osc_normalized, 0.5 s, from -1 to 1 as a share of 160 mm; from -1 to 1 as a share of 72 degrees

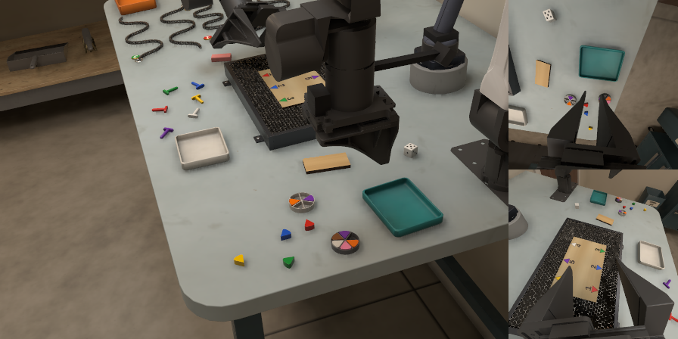R 278 -100 105, -11 83 -54, 90 32 31, 75. L 261 298 107, 1 -5 -100, 3 100 -5, 25. Camera 565 913 582, -17 -79 -58, -95 28 -10

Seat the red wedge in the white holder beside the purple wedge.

[0.000, 0.000, 0.000, 0.000, 0.000, 0.000, -1.00, 0.439, -0.048, -0.202, -0.084, -0.123, -0.429, 0.34]
